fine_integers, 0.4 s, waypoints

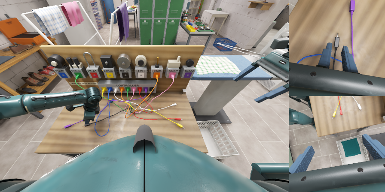R 380 -403 315, -3 43 -90, 100 1 -2, 110. L 373 333 64, -14 47 -87, 96 29 1, 23. Base. Head 0 49. Camera 107 0 577, 66 0 -75, 0 -100 0
38003,-40299,31533,-19603,-19646,-4226,11000,37310,33267,6398,-16046,-21727,-4301,2289,0,0,0,3,8511

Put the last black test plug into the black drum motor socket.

37999,-40303,31530,-19601,-19647,-4224,11000,37027,34875,1423,-15660,-21911,-4233,2342,3,-1,-1,8,8506
